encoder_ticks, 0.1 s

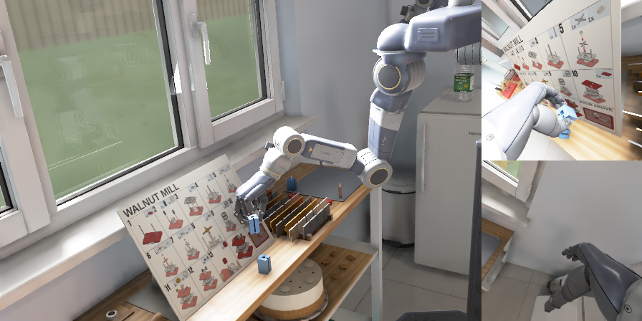R joints 74 84 -49 100 77 -96 18, 460 -374 422, 0 0 -100, 100 0 0, 96, tips 15 -12 123, 21 106 124, 4 106 125, -13 107 122, -28 104 102. L joints 4 20 62 106 -13 -77 -11, 319 548 125, 0 1 -100, -49 -87 -1, 21, tips 16 -29 124, 23 -65 125, 6 -64 125, -10 -42 56, -22 -41 51. Torso joints 616. Base. Camera -590 1290 706, 74 -59 -33, -65 -75 -10
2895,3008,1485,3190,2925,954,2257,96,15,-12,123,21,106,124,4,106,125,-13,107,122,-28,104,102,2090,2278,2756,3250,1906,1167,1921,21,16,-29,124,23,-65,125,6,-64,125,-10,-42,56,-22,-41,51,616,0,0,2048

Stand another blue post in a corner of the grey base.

2895,3008,1485,3190,2925,954,2257,96,15,-12,123,21,106,124,4,106,125,-13,107,122,-28,104,102,1974,2204,2749,3298,1919,1150,2018,7,16,-41,121,23,-59,123,6,-58,123,-10,-42,56,-21,-41,52,616,0,0,2048
